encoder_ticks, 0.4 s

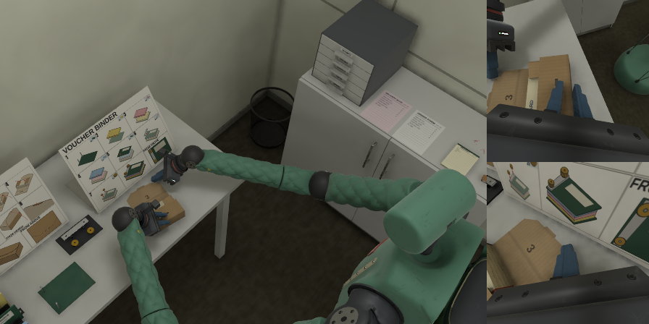R joints 41 12 -38 70 -139 54 -13, 1010 -13 16, 55 45 -70, 64 -77 0, 0. L joints 45 29 -47 77 -87 83 -96, 846 112 55, -19 -68 -71, -84 49 -24, 18. Torso joints 760. Base. Camera 120 807 1848, 30 -49 -82, -80 -60 7
2517,2189,1620,2847,468,2658,1902,0,2566,2383,1514,2927,1053,2992,959,18,760,0,0,2048

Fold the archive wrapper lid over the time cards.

2519,2191,1620,2851,471,2663,1902,0,2565,2383,1513,2927,1051,2991,960,18,759,0,0,2048
